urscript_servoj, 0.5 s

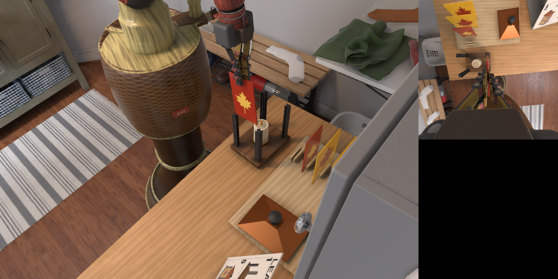R joints -25 -18 38 122 -2 30 9, 367 152 359, 11 4 -99, 30 -95 0, 3. Torso joints 381. Camera 973 -172 956, -60 20 -78, 44 89 -10
servoj([-0.4345, -0.3081, 0.6699, 2.1309, -0.0308, 0.5269, 0.1555])
rq_move(249)
set_torso([0.381])

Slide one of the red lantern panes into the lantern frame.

servoj([-0.4317, -0.2979, 0.6923, 2.1349, -0.0285, 0.4825, 0.1521])
rq_move(255)
